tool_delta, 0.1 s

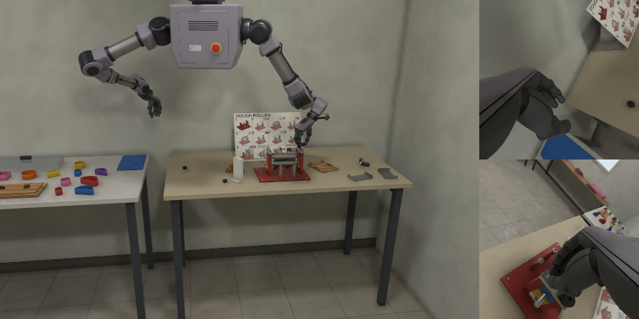R 339 635 2014, -2 100 -1, -87 -3 -48, 18, tips 15 30 124, 22 63 125, 5 63 125, -12 43 56, -28 40 51. L -473 511 2149, 0 100 1, -46 1 -89, 31, tips 15 -24 124, 23 -70 125, 5 -70 125, -13 -70 121, -33 -71 109. Base. Camera 822, 0 34 94, 100 0 0

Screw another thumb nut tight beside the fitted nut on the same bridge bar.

R500501506500500500485t502517495i499490497m500492497r500499501l500499501 L500500500500500500501t500500500i500500500m500500500r500500500l500500500 B500500500
